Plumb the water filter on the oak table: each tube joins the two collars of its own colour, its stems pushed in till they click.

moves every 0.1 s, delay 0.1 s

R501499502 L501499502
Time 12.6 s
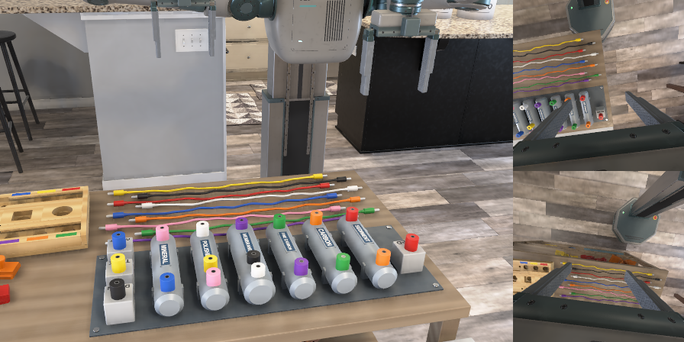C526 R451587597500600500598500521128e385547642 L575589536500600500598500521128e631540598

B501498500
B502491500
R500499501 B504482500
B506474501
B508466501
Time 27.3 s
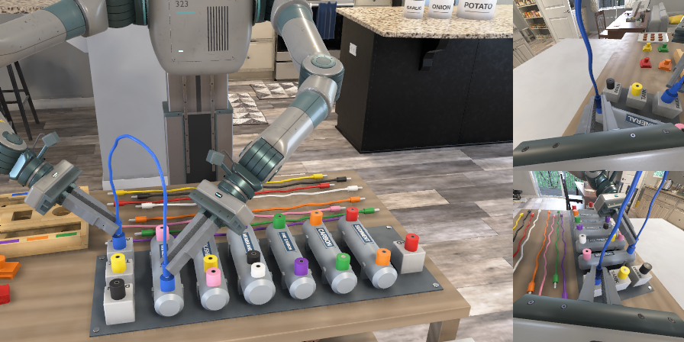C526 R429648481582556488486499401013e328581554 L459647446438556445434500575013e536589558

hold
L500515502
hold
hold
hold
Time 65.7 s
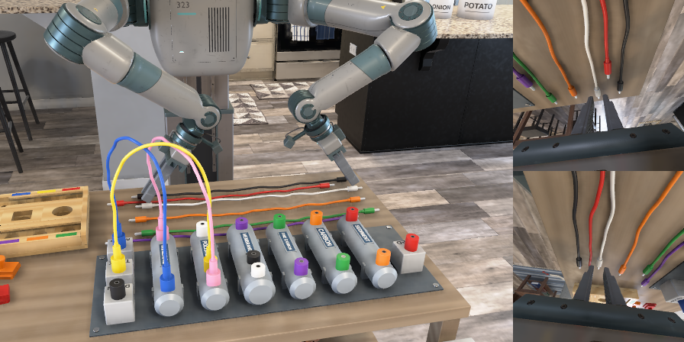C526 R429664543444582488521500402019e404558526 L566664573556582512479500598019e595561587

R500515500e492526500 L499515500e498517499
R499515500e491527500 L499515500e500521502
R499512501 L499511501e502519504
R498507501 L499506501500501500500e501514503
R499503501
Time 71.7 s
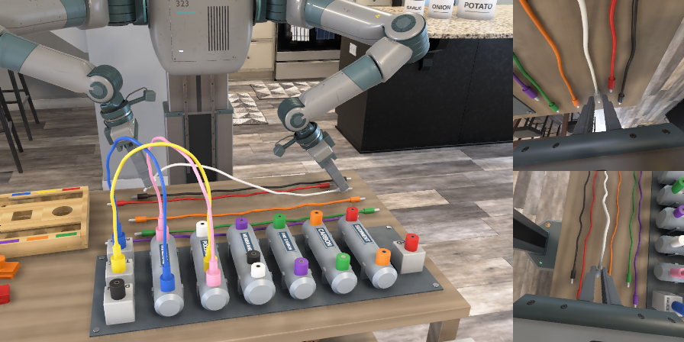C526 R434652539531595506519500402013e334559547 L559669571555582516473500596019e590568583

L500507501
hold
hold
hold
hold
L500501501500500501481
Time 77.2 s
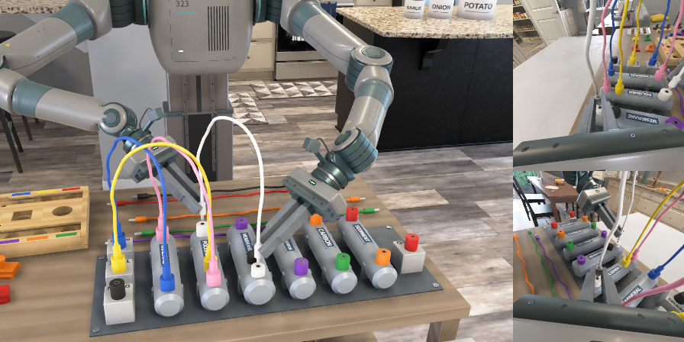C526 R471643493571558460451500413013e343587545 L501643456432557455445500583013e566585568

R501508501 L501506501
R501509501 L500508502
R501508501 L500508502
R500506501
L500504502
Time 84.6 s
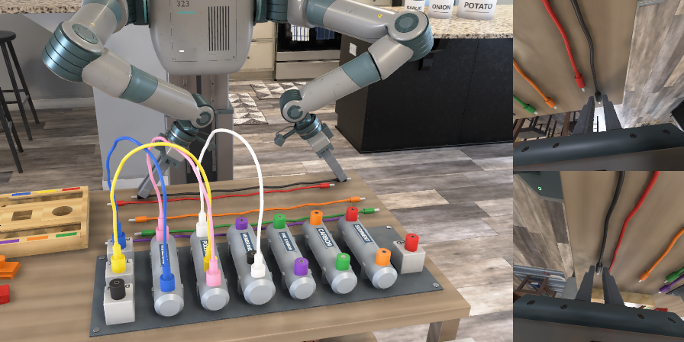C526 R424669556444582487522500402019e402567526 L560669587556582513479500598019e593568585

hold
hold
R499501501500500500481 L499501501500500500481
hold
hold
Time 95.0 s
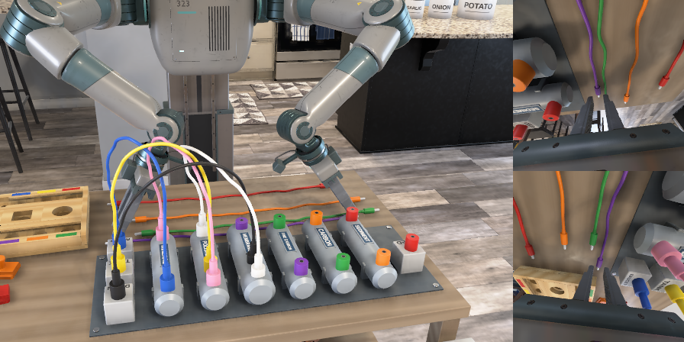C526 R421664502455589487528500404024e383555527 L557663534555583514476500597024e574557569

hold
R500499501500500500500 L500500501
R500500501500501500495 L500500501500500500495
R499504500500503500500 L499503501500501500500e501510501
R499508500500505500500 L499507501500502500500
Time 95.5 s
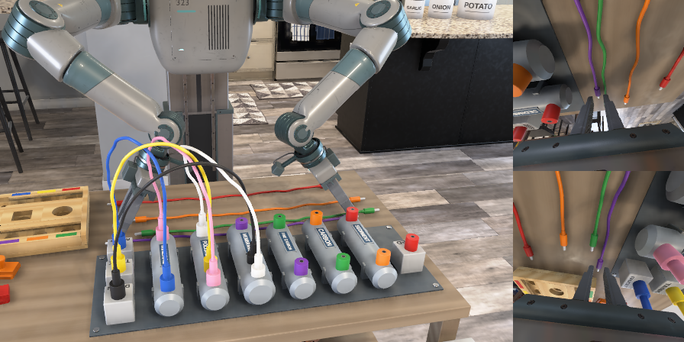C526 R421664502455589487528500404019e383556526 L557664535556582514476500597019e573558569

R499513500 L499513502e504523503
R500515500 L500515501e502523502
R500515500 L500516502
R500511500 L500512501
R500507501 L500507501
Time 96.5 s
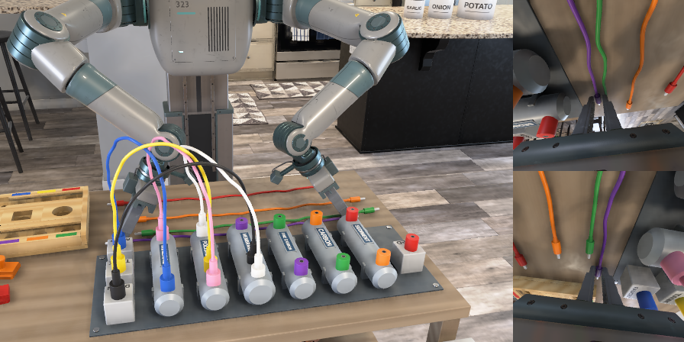C526 R421671502455588489524500403013e385562526 L557670535556582514478499597018e574566569

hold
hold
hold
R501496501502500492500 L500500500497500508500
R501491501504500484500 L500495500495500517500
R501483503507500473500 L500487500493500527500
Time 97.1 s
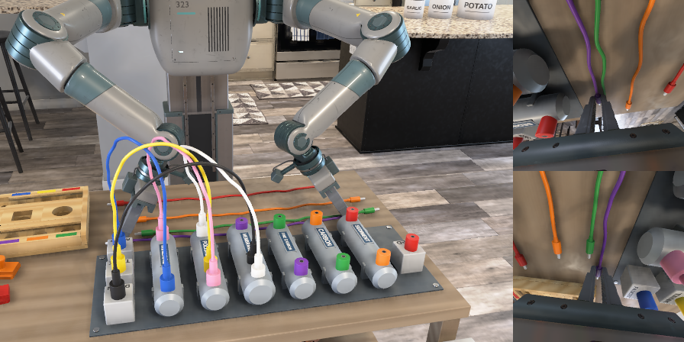C526 R421671502458590490524500403013e384561526 L557670535553584513478499597013e574566570

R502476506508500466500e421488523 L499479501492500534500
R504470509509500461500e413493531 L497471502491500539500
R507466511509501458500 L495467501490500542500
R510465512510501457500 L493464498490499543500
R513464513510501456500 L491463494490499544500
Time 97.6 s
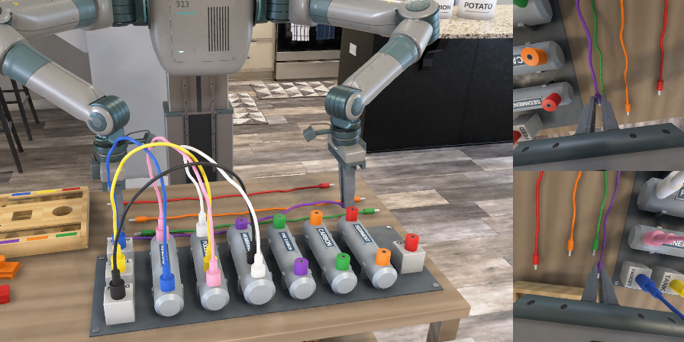C526 R423661505506600502524500403000e352558536 L556661535506600502478500598013e599560592

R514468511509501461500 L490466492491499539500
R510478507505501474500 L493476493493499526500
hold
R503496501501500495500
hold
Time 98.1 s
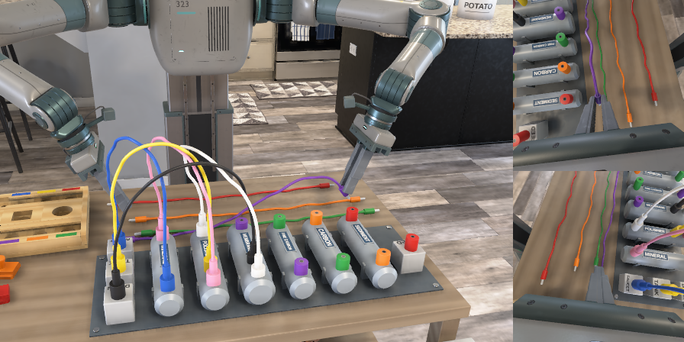C526 R427651508544589510523500403000e331564549 L553650533466594492477500597013e611564612

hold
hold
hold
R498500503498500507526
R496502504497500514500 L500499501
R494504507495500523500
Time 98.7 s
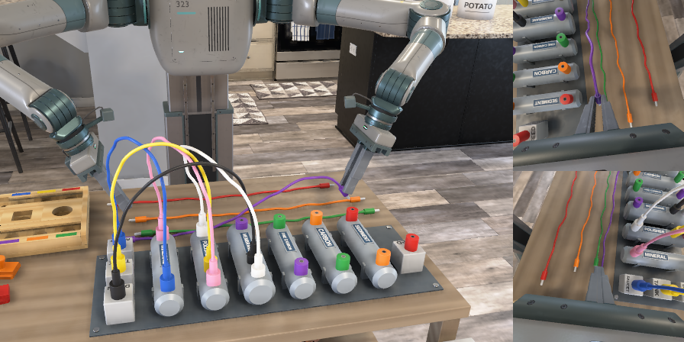C526 R427652508544589511523500403003e331564549 L553650533466594492477500597013e612564612

R492506509493501529500
R491508508492501534500
R491509506491501537500e567477463
R490510505491502539500e578481462
R490511504491502539500e583488465
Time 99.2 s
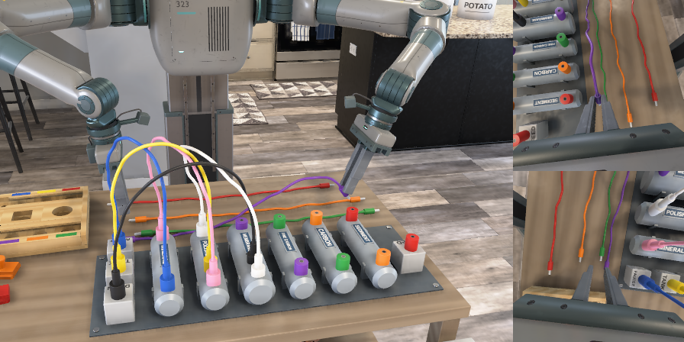C526 R424655511506600502522501402026e346555539 L553650533466594492477500597013e611564612

R497515497492501533500e581498471
R506519487494500525500
R512520482497500515500
R513518482
R509512489
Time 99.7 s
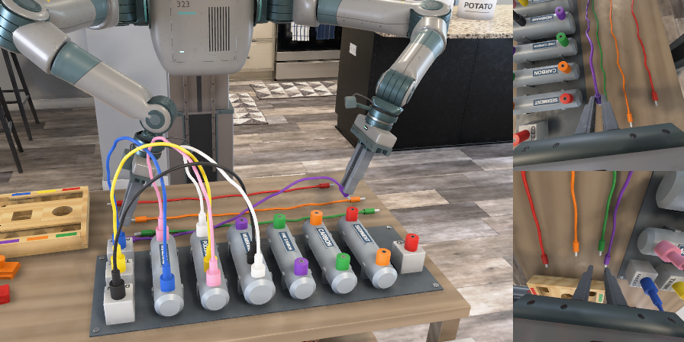C526 R424661508464593492521500402026e377554528 L553651533466594492477500597013e612564612

hold
R501501499
hold
hold
hold
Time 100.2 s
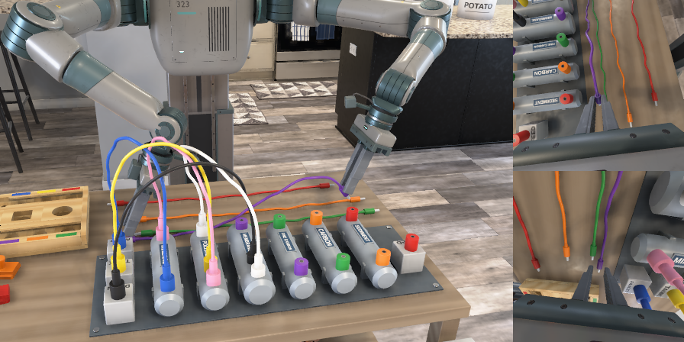C526 R427664505462592492520500402026e382557527 L553650533466594492477500597013e612564612

hold
hold
R497500501
R497500500
hold
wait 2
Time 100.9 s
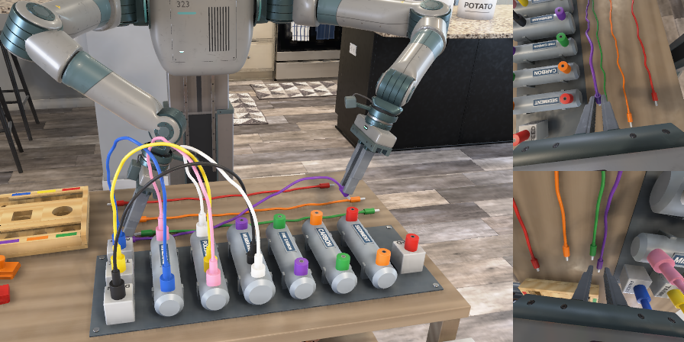C526 R426665505462592492521500402026e381557527 L553651533466594492477500597013e612564612

R501503501500500500493
R502507501500501500500
R502513501
R501515500
R499515500
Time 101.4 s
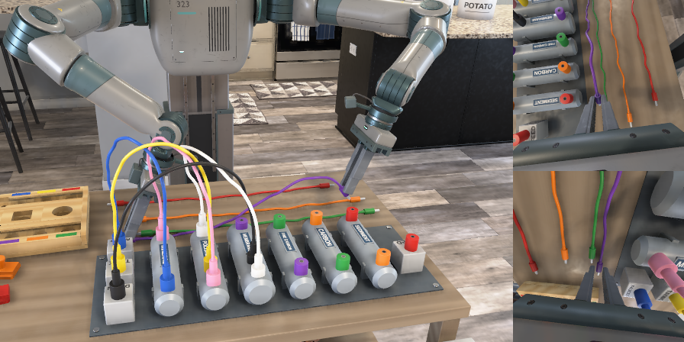C526 R427668505462592493520501402019e382559527 L553651533466594492477500597013e612564612

R499512500
hold
R499503501
hold
hold
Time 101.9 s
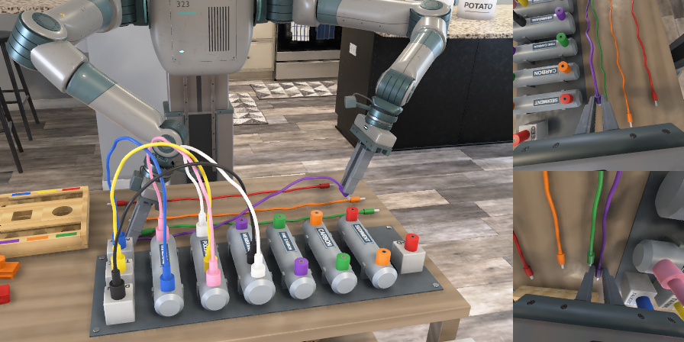C526 R427671505462592493520500402019e384562526 L553651533466594492477500597013e612564612

R499501501500500500481
hold
hold
hold
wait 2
R500489503501500492500 L498492500499500503500
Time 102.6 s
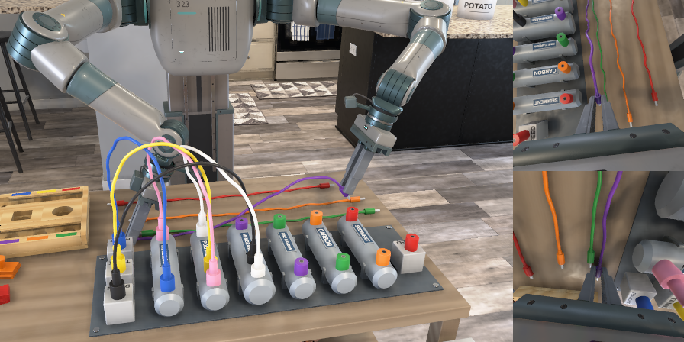C526 R427671504461592492520500402013e384562526 L553651533466594492477500597013e612564612

R501478505503500484500 L498485500498500506500
R502467507505500474500 L497480499497500510500
R504463511507500466500 L495478497497500513500
R509460513508500461500 L493478494497500515500
R514458514508501457500e415503538 L491477490496500516500
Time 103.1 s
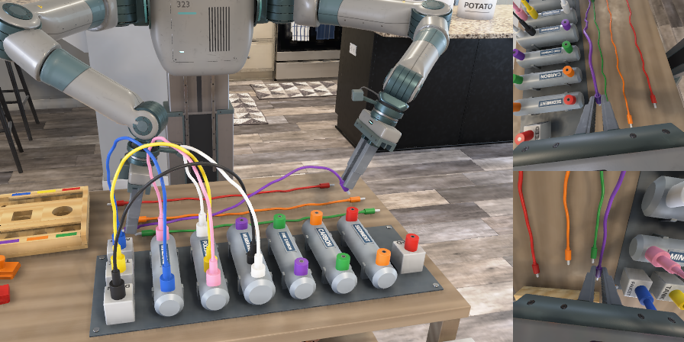C526 R428663506484599497520500402013e366558530 L553646532458590490477500597013e613564616

R519459513508502456500e424511540 L489479485496499516500
R524461512508503455500 L488479481496498516500
R528464509507505455500 L486481477496497517500
R532466505506507455500 L484481471495495517500
R537470499505510455500 L482484464495494516500
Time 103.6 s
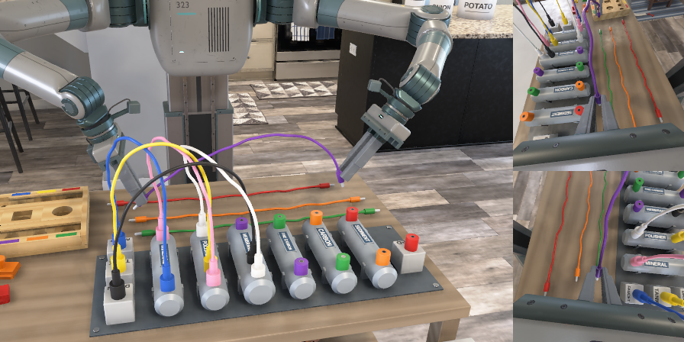C526 R436648512543590508517500401013e335562546 L549637525439577485475500597013e613568617

R543473494504512456500 L479485455495492516500e486514475
R552476489502516459500 L475487443495490514500e480515466
R558479486500520465500 L473488434495488512500
R552485488499519476500 L475492440496489508500
R542489493499516487500 L480495451498491504500
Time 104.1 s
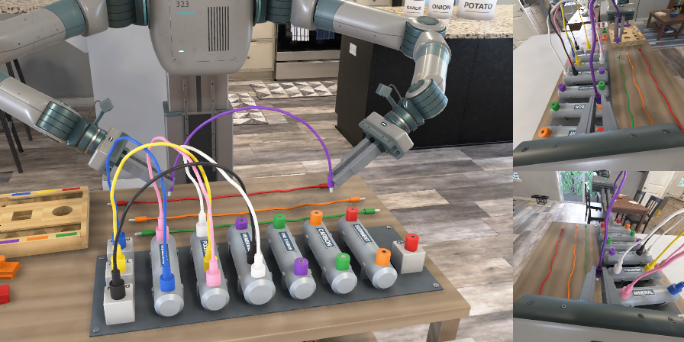C526 R455637509586550499499500400013e327580555 L540631506426561472465500594013e607574607

R534492497499512494500 L484497462499492502500
R531492500500510497500 L486498467499493500500
R530493501500509498500 L487498468499494500500
R532494499500509499500e545439460 L486501465499494500500
R534496497500510500500 L484503461500493500500
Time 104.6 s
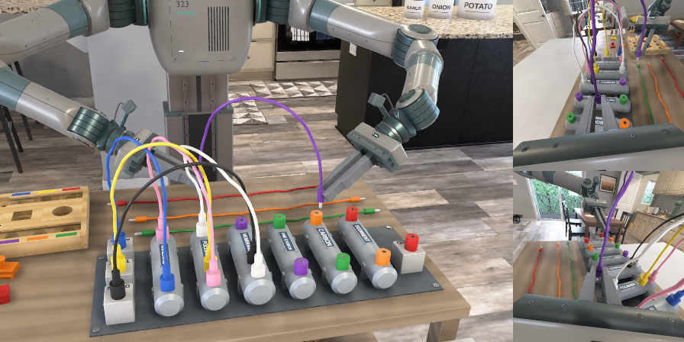C526 R470633507590539482480500402013e335575547 L533630488427558463455500589013e600577595

R535498495500511501500 L482505458500493500500
R535504489500511502500e565462468 L481508455500493500500
R538512480499511502500e564485473 L480516453499493499500
R536521475499509501500 L481524457
R526527478 L486529470499496499500
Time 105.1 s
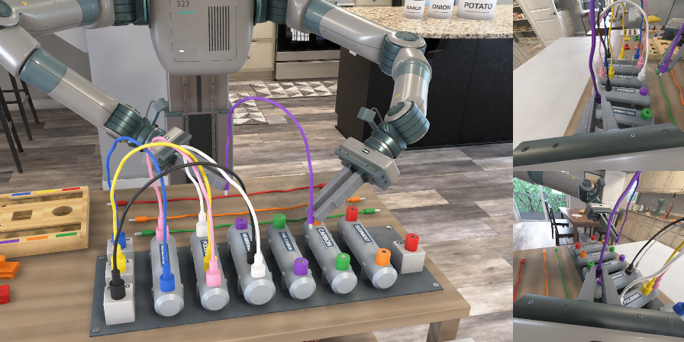C526 R485634504587539470467500406013e359555533 L526633470430558457447499585013e587579582

R514525485500503500500 L493526483
R505515493 L497516495
hold
L500500502500500500500
R500499501 L500499502
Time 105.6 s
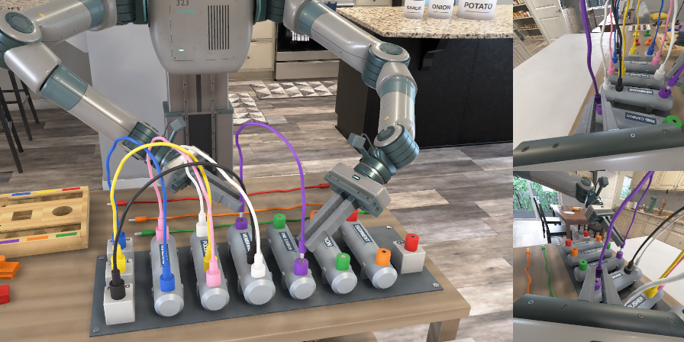C526 R492642497585539465462500408013e369562529 L523642461432558454444500583013e578584576

hold
hold
hold
hold
R500498501 L499498502
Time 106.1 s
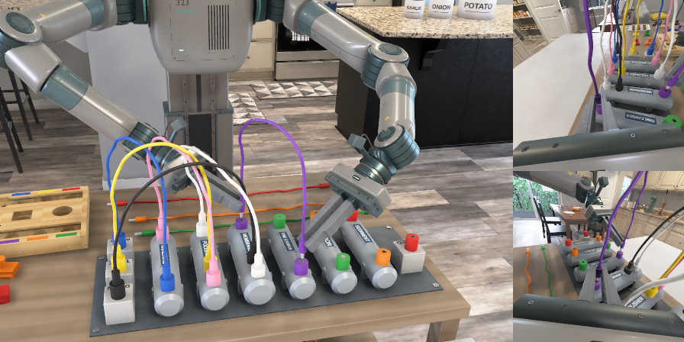C526 R492642497585539465462500408013e369562529 L523643461432558455444500583013e577584575

hold
hold
R501500501 L499500501499500501500
R501502501 L499501501498500503500
R501505502 L499504501
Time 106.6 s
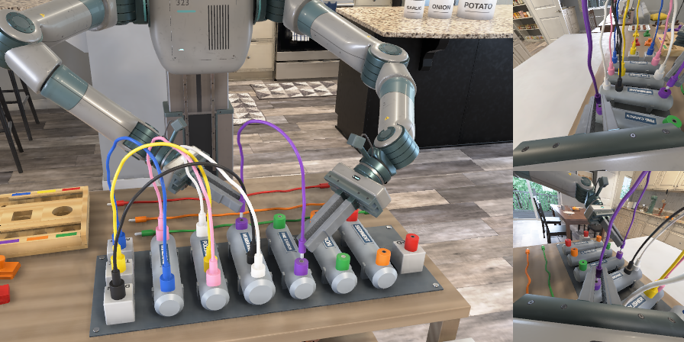C526 R492642497585539465462500408013e369562529 L523643461432557454444500583013e577585575

R500507502 L500506501
R500508502 L499507501
R500508501 L499508502
R500505501 L499506502
hold
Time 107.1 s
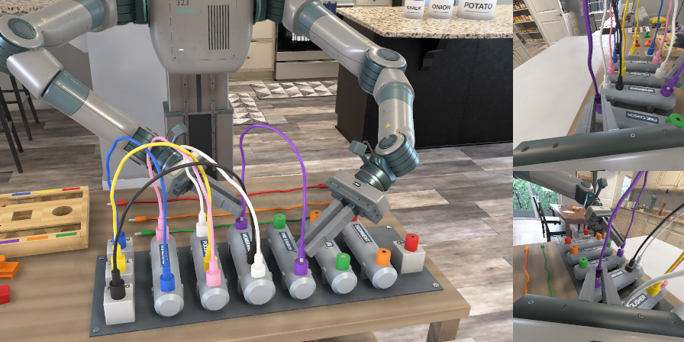C526 R493645497585539465462500408013e369565529 L523645461431555454444500583013e576588576

hold
hold
R500509501 L499509502
R500516501 L499515502
R500520501 L499520502
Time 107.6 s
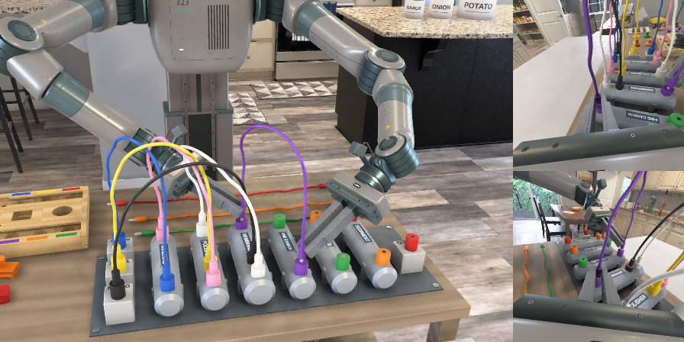C526 R492646497585539465462500408013e369566530 L523647461430554453444500583013e576589576

R500520502 L499520502
R500520502 L500520502
R500515501 L500517502
R500508501 L500508502
R500501502 L499501502
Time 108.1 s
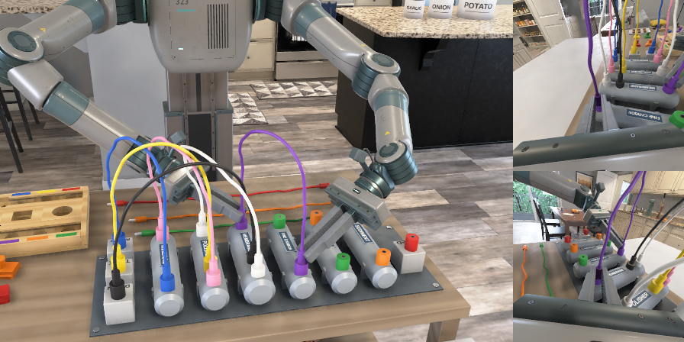C526 R493649497586536464462499408013e368573531 L523648461430552452444501583013e573592575

R500498502 L499498502
R500496502 L500497502
L500496502
hold
hold
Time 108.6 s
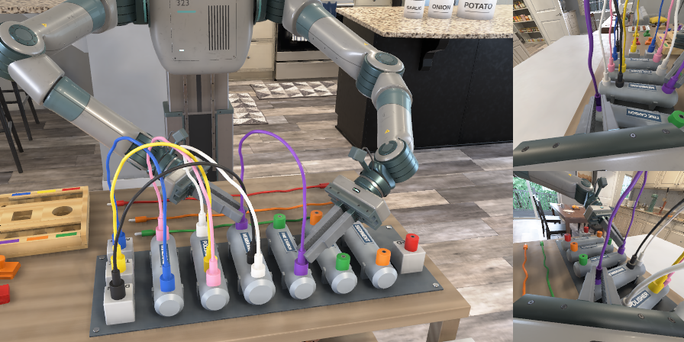C526 R493649497585540465462500408013e369568530 L523648461430555454445500583013e575590576

hold
hold
R499498502
hold
hold
R499498502500500500500
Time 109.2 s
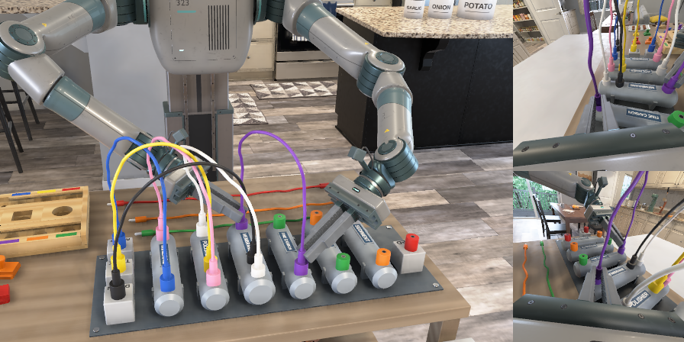C526 R493649497585540465462500408013e370568530 L523648461431556454445500583013e575589576

R499498502500500500511 L499496502499500500511
hold
hold
hold
R497499502 L502500504
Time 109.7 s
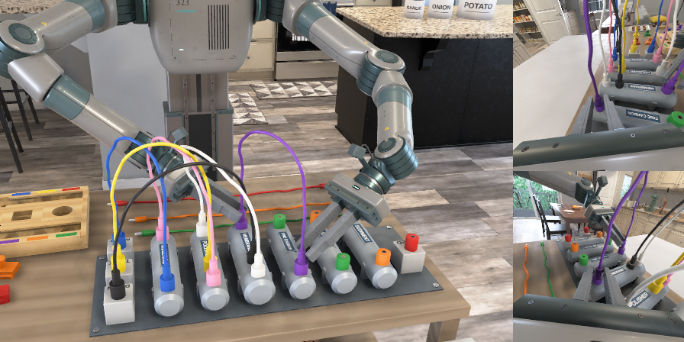C526 R492648497585540465462500408024e369568530 L523647461431555454444500583024e575589576

R490493505501500500500 L509495509501500499500
R478486511503498501500 L519488519503501495500
R463478521506492505500 L529479535508504487500
R451476529509486509500 L537474552513506479500
R445479532510482514500 L541474567516508473500
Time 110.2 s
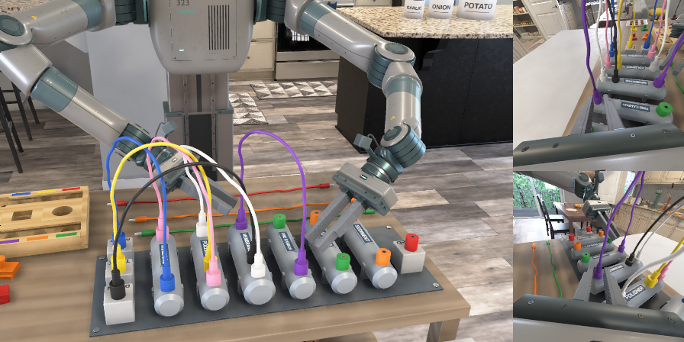C526 R485644501585544470466503406024e363564531 L529644468434563458446501584024e582585579

R444487530510480520500 L543480576518509469500
R448497524508478527500 L545488582519509466500
R453504517506477533500e513450499 L545496583519510465500
R459509512503477537500e530453492 L543501580517509465500e508448512
R462510508501479540500e543460488 L539504574516509466500
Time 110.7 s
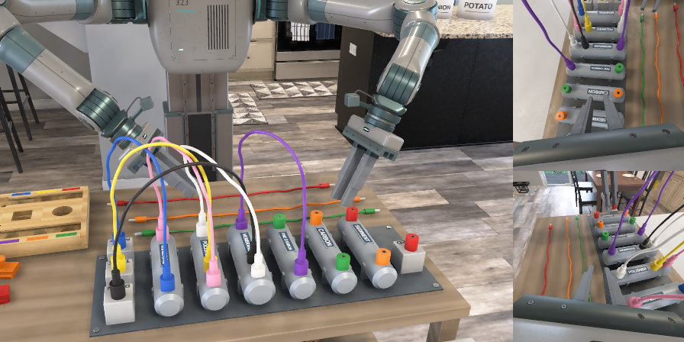C526 R464641511570571500492507401024e350546537 L546638499466592483457501590024e596558588

R466510507498480542500e550469486 L534506567514509468500
R467510507496482544500e557479484 L530508561513508469500
R469510506494483544500e560487484 L528511555511508471500
R470511505492484544500e564499483 L527514550510507471500
R470513504490485544500e565510483 L527519546509507472500e487500486
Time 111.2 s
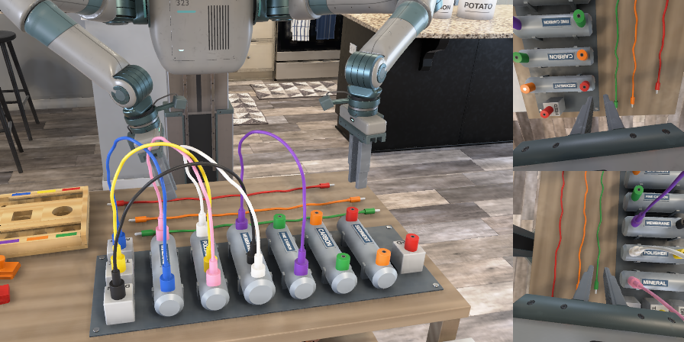C526 R450646514518598509516506401024e368533533 L559641524508600502468501595024e596543591

R470519501488487544500e567525483 L526526542508507472500e487515483
R469528497486491544500e568542484 L526537539508507472500e487534480
R473535493485495540500e567553487 L524545532507507473500e483543476
R480539493486498534500e560561491 L518547523506506477500e481551477
R487535494489500525500e545558495 L511540513504505482500e484547482
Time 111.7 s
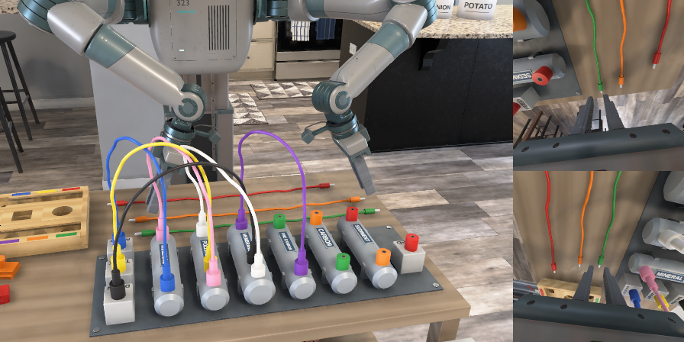C526 R438656513460591492527503404024e393543527 L570655540546588510478500598024e592549585

R493524498493500515500 L505525507
L501511504
R499503502498500502500
hold
hold
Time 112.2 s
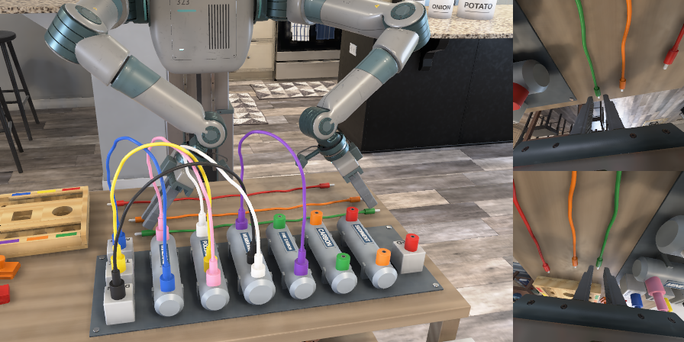C526 R436664512445582485526500403024e405558526 L572664543556582511481500598024e588561581

hold
hold
R499500500
L499499500
R498500501
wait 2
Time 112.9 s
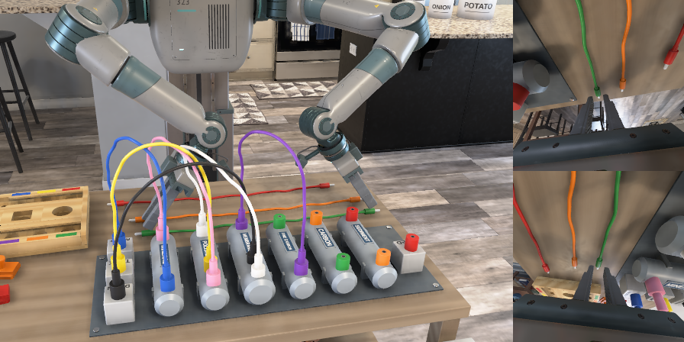C526 R436664512445582485526500403024e405558526 L572664543556582511481500598024e588561581

hold
R499503501500502500495 L499503501500498500495
R498507502500504500500 L499507501500497500500
R498513502500504500500 L499513501
R499516501 L500515501
R499515501 L500515502
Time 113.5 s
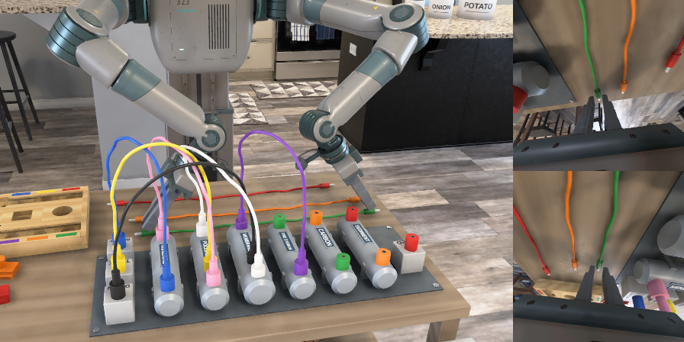C526 R435666512444582487523500403019e405560526 L572666542556582512479500598019e588562580

R499511500 L500511501
R499507501 L499507501
hold
hold
R499501501500500500481 L499500501500500500481
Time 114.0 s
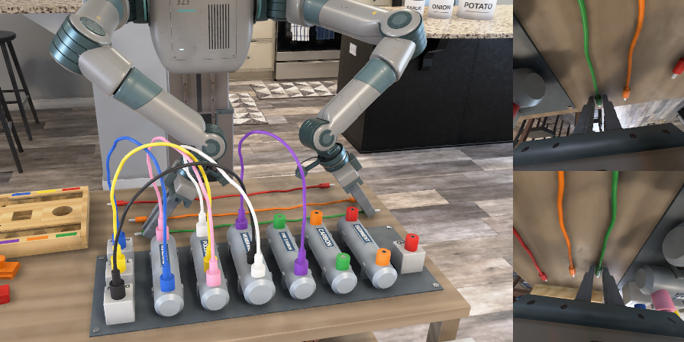C526 R435671512444582487522500403019e406563526 L572671543556582512479500598019e587565579

hold
hold
R499501500500500499500
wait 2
R499496501502500492500 L499496501498500507500
R500491501504500483500 L499491501497500516500
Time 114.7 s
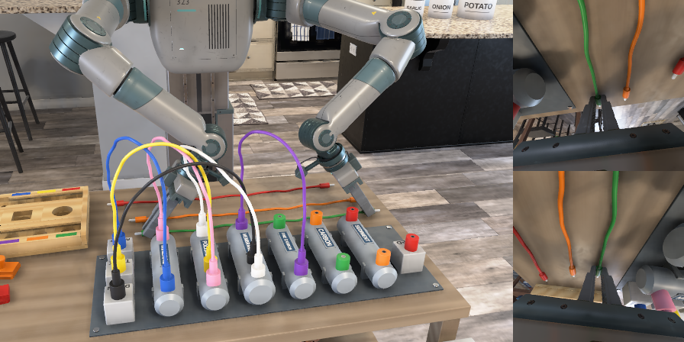C526 R435671512444582487522500403013e406563526 L572671543556582512479500598013e587565579

R500484502506500473500 L498483501494500526500
R502477503507500467500 L497476501493500533500
R504472504508500462500 L495471499491500539500
R507469505509500459500 L494468497491500542500
R511467505509500457500 L493465493490500543500
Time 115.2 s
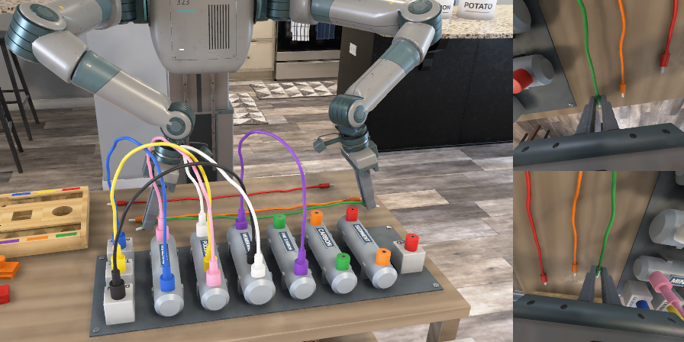C526 R436665513475597494523500403013e380557527 L571665543525597506479499598013e603560597

R514466506510501456500 L492463490490499543500
R519465506509502456500e425516535 L489462486490499543500
R524465506509503456500 L487460482490498543500
R533464504508506457500 L484458474489496542500
R542464502507509458500 L481455465489493541500
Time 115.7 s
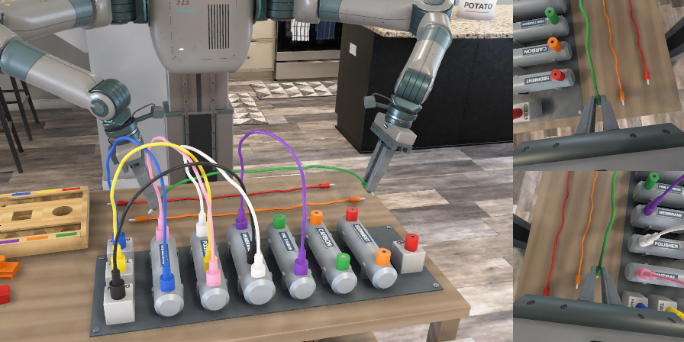C526 R443651515535594508521500402013e344561540 L568650538465593493478499598013e615562621

R556464497504515463500 L476455451489490536500e495520491
R565468494502520469500 L473458440490487529500e490517478
R562475493501520478500e516502489 L475469441492487520500e488512474
R551483495500517486500e524490483 L480480449495488513500
R541488497500514491500e524489483 L484488459497489508500
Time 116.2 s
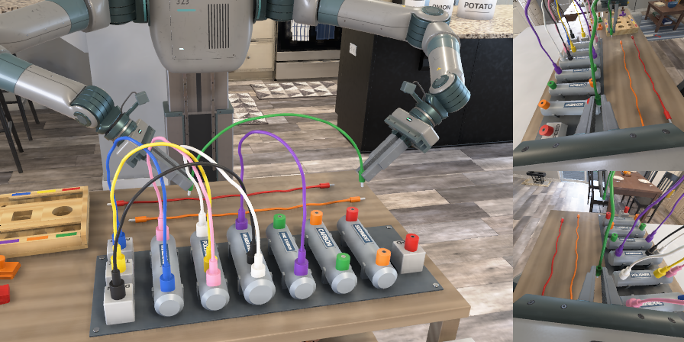C526 R464638514575566500501500400013e338570545 L559634519429565474465500594013e614569619

R537490499499513494500e522505487 L486490463497490505500
R540490499500513495500e523531491 L485492459498490503500
R545491496500515497500 L484494452498489502500
R550492493500518498500 L481497445499488501500
R556493488499521498500 L480501436499487500500
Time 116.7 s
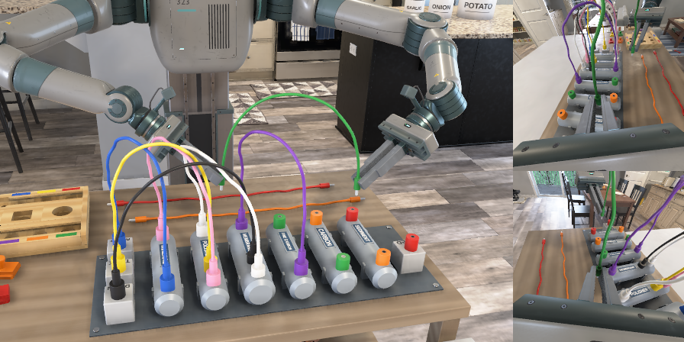C526 R482635513579559485482500402013e347574540 L553630501428558461452500588013e609572610

R562495484499523498500e566554488 L478507430500486500500
R562503481499521499500e572547489 L478515430500487500500
R556513478499517499500e569538493 L480522436500489500500
R541522480499511500500 L485528453499492499500
R524527486 L490529472
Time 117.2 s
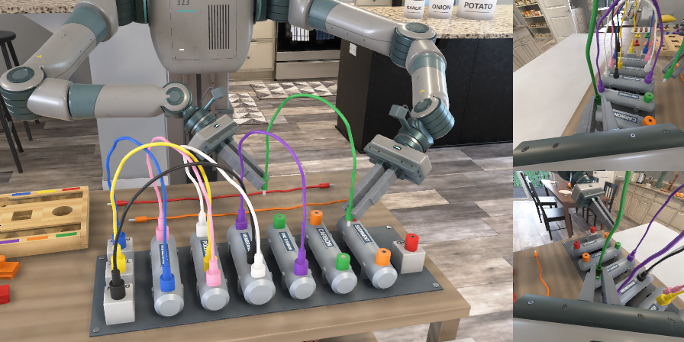C526 R506635506573558464456501410013e372594535 L545634473435557449438499578013e596575590

R510522493 L495523489
hold
hold
hold
hold
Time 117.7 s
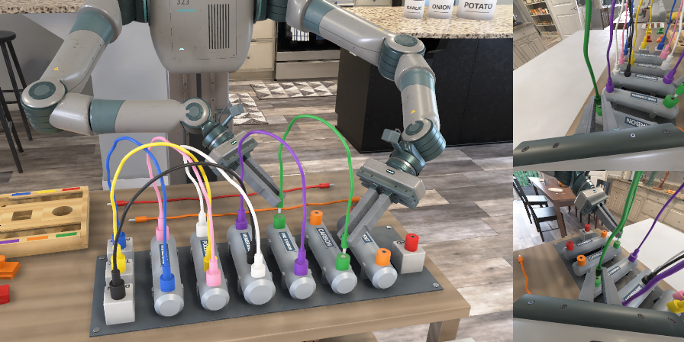C526 R513642502571558460451500413013e380601536 L543642466438557446435500576013e589581585

hold
R499502500 L499500500
R500505499 L498502500
R500507500 L498504501
R500508500 L499506501
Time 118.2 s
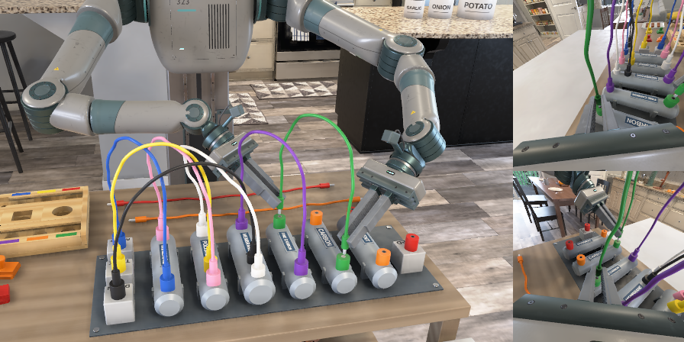C526 R513643502571558460451500413013e380601536 L543643465438557446435500576013e588581584

R499508501 L500508501
R499508501 L499508501
R499507501 L499506502
hold
L499504501
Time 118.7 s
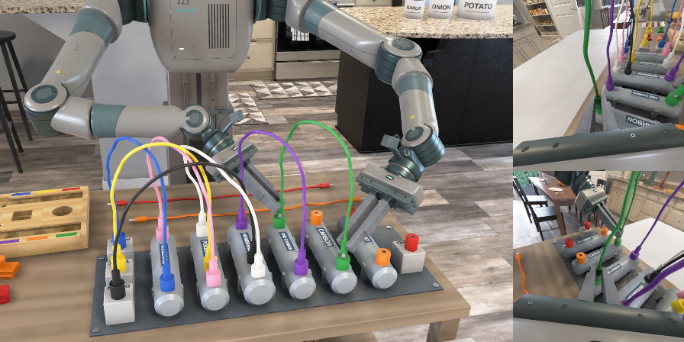C526 R513646502571557460451500413013e380604537 L543645465438557446435500576013e587583584

hold
hold
hold
R499509500 L499510501
R499516500 L499517501
R499520500 L499521501
